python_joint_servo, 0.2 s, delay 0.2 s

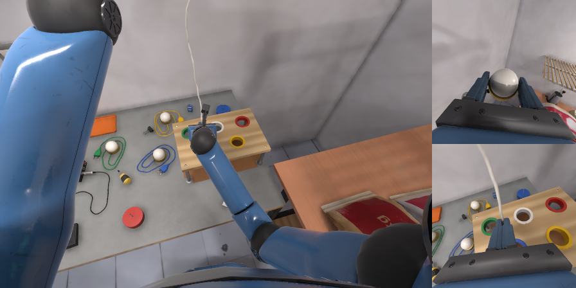R joints -27 14 99 -25 -65 -151, 641 -29 1091, 80 -3 -60, -4 -100 0, 3. L joints -16 104 57 40 -89 168, 662 -95 1843, 53 -82 -23, -84 -54 0, 61. Torso joints 818. Base. Head -8 55. Camera 102 -9 1733, 57 -8 -82, -14 -99 0
right.servo_j([-0.465, 0.236, 1.728, -0.436, -1.143, -2.631])
right.gripper.move(0.003)
left.servo_j([-0.274, 1.819, 0.989, 0.699, -1.546, 2.925])
left.gripper.move(0.061)
torso.move(0.818)
base.move(0.000, 0.000, 0.000)
head.move(-0.139, 0.959)

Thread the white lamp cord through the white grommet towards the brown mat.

right.servo_j([-0.329, 0.282, 1.675, -0.328, -1.089, -2.760])
right.gripper.move(0.000)
left.servo_j([-0.309, 1.856, 0.902, 0.623, -1.528, 2.916])
left.gripper.move(0.051)
head.move(-0.139, 0.958)
